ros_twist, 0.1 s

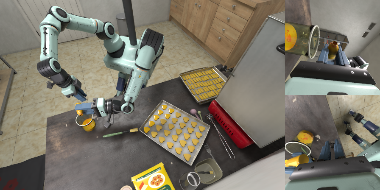R 420 -29 101, -15 22 -96, -82 -57 0, 17. L 502 31 138, 49 -87 2, 2 3 100, 28. Camera 703 454 693, -56 -26 -79, -40 91 -2

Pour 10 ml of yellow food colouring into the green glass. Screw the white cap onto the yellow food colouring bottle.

right_twist: {linear: {x: 0.000, y: 0.000, z: 0.000}, angular: {x: 0.00, y: 0.00, z: 0.00}}
right_gripper: {position: 0.000}
left_twist: {linear: {x: 0.000, y: 0.000, z: 0.000}, angular: {x: 0.00, y: 0.00, z: 0.00}}
left_gripper: {position: 0.000}
